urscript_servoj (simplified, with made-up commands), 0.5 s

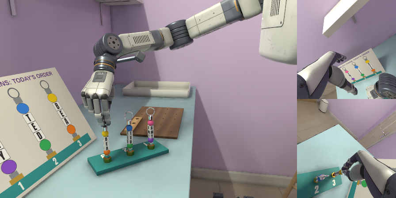R joints 67 27 -82 84 96 -57 -46, 527 2 142, 0 1 -100, -7 100 1, 0, tips 11 43 123, 22 47 124, 8 54 126, -10 43 56, -22 42 51. L joints 102 10 -71 76 62 -97 61, 625 -19 495, 0 0 -100, -100 0 0, 96, tips 15 12 123, 21 -106 124, 4 -106 125, -13 -107 122, -28 -104 102. Torso joints 790. Camera 281 565 364, 21 -94 -26, -98 -21 -2
right: servoj([1.1662, 0.4646, -1.4316, 1.4677, 1.6680, -0.9868, -0.8009])
right: rq_move(255)
right: set_thumb([0.011, 0.043, 0.123])
right: set_index([0.022, 0.047, 0.124])
right: set_middle([0.008, 0.054, 0.126])
right: set_ring([-0.010, 0.043, 0.056])
right: set_little([-0.022, 0.042, 0.051])
left: servoj([1.7719, 0.1740, -1.2393, 1.3348, 1.0845, -1.6895, 1.0577])
left: rq_move(0)
left: set_thumb([0.015, 0.012, 0.123])
left: set_index([0.021, -0.106, 0.124])
left: set_middle([0.004, -0.106, 0.125])
left: set_ring([-0.013, -0.107, 0.122])
left: set_little([-0.028, -0.104, 0.102])
set_torso([0.790])

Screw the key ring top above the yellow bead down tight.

right: servoj([1.1676, 0.4205, -1.4101, 1.3828, 1.7476, -1.0964, -1.0120])
right: rq_move(150)
right: set_thumb([0.015, 0.018, 0.124])
right: set_index([0.023, 0.070, 0.126])
right: set_middle([0.006, 0.075, 0.125])
right: set_ring([-0.010, 0.041, 0.061])
right: set_little([-0.022, 0.040, 0.055])
left: servoj([1.7722, 0.1742, -1.2390, 1.3363, 1.0847, -1.6903, 1.0588])
